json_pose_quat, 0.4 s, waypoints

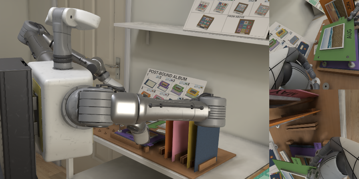R 467 195 107, 47 88 -2, 14 -10 -99, 0, tips 18 45 134, 25 57 135, 4 56 134, -12 53 132. L 439 475 137, 0 0 -100, -87 48 0, 4, tips 17 -36 123, 18 -65 124, 7 -48 72, -11 -45 64. Base. Camera -233 -1168 697, 41 87 -26, 91 -42 3
{"right": {"position": [0.467, 0.195, 0.107], "rotation": [0.662, -0.706, 0.112, -0.224], "gripper": 0.000, "thumb": [0.018, 0.045, 0.134], "index": [0.025, 0.057, 0.135], "middle": [0.004, 0.056, 0.134], "ring": [-0.012, 0.053, 0.132]}, "left": {"position": [0.439, 0.475, 0.137], "rotation": [0.001, 0.508, -0.862, 0.002], "gripper": 0.004, "thumb": [0.017, -0.036, 0.123], "index": [0.018, -0.065, 0.124], "middle": [0.007, -0.048, 0.072], "ring": [-0.011, -0.045, 0.064]}, "base": [0.000, 0.000, 0.000]}

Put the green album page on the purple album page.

{"right": {"position": [0.466, 0.194, 0.102], "rotation": [0.663, -0.705, 0.112, -0.224], "thumb": [0.017, 0.082, 0.113], "index": [0.020, 0.035, 0.123], "middle": [0.006, 0.044, 0.127], "ring": [-0.012, 0.051, 0.131]}, "left": {"position": [0.439, 0.474, 0.137], "gripper": 0.000, "thumb": [0.017, -0.040, 0.121], "index": [0.018, -0.062, 0.123]}}
